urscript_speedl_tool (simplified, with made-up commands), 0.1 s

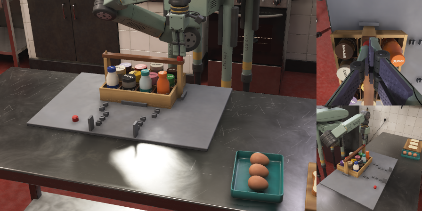R 58 662 1666, 0 100 0, -30 0 -95, 0. Base. Camera 1738, -1 47 88, 100 3 0

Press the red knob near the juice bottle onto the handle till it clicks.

speedl(in_tool([0.000, 0.000, 0.000, 0.00, 0.00, 0.00]), a=5)
rq_move(198)
set_base([0.000, 0.000, 0.00])
